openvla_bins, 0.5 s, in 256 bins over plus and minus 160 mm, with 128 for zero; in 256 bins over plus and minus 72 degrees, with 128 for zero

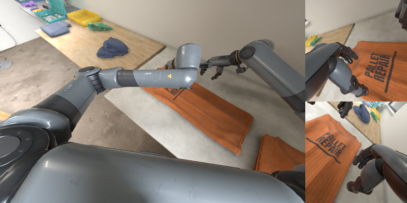R 321 -154 590, 2 48 88, -75 -58 33, 47, tips 16 15 123, 26 78 125, 6 79 125, -15 78 121. L 116 -126 543, 0 53 85, 12 84 -52, 76, tips 17 0 124, 28 -93 125, 6 -93 125, -17 -93 121. Base. Head 8 58. Camera 550, 0 -53 -85

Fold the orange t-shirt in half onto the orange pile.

126 134 129 123 127 131 124 128 128 128 128 128 128 128 128 128 128 128 128 128 128 128 128 128 128 203 128 128 128 128 128 128 128 128 128 128 128 128 128 128 128 128 128
